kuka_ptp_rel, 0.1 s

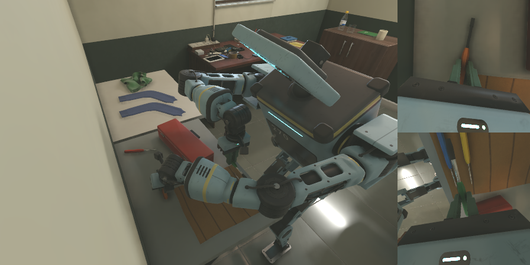R joints 129 22 -88 122 100 -91 11, 360 -43 108, -1 -1 -100, 100 -1 -1, 15. L joints 112 -4 -85 50 90 -65 -46, 628 -116 18, 11 -42 -90, -98 10 -16, 15. Torso joints 353. Base. Camera 730 409 719, -35 -69 -64, -89 46 -1

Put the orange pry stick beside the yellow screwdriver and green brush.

R: PTP_REL {A1 -1.27, A2 -1.74, A3 -1.25, A4 -1.08, A5 -1.89, A6 0.87, A7 0.56}
R: GRIP(8.7)
L: PTP_REL {A1 0.00, A2 0.04, A3 0.00, A4 0.05, A5 0.00, A6 0.01, A7 0.01}
L: GRIP(8.7)
